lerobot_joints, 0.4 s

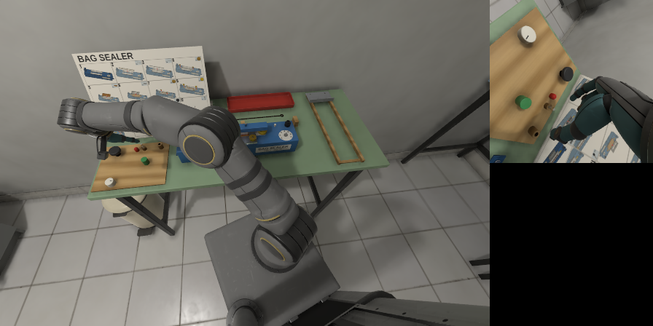R joints -23 40 29 67 -47 58 -1, 529 306 888, 20 -52 -83, 63 72 -30, 39, tips 13 4 105, 13 74 105, 6 37 62. Torso joints 415. Base. Head -25 57. Camera 3 130 1374, 49 -23 -84, -42 -91 0
{"j1.pos": -23.2, "j2.pos": 39.7, "j3.pos": 28.9, "j4.pos": 67.3, "j5.pos": -47.0, "j6.pos": 58.0, "j7.pos": -1.2, "grip.pos": 48, "thumb_x.pos": 12.7, "thumb_y.pos": 4.3, "thumb_z.pos": 104.6, "index_x.pos": 12.8, "index_y.pos": 74.2, "index_z.pos": 105.0, "middle_x.pos": 5.5, "middle_y.pos": 36.7, "middle_z.pos": 61.9, "t1.pos": 414.8, "forward.pos": 0.0, "left.pos": 0.0, "turn_left.pos": 0.0, "pan.pos": -25.0, "tilt.pos": 57.1}

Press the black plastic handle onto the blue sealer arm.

{"j1.pos": -24.8, "j2.pos": 47.8, "j3.pos": 27.2, "j4.pos": 57.2, "j5.pos": -43.6, "j6.pos": 53.6, "j7.pos": 12.7, "grip.pos": 48, "thumb_x.pos": 12.9, "thumb_y.pos": 4.4, "thumb_z.pos": 104.6, "index_x.pos": 12.9, "index_y.pos": 74.4, "index_z.pos": 105.0, "middle_x.pos": 5.5, "middle_y.pos": 36.7, "middle_z.pos": 62.0, "t1.pos": 414.8, "forward.pos": 0.1, "left.pos": 0.0, "turn_left.pos": 0.0, "pan.pos": -25.0, "tilt.pos": 57.1}
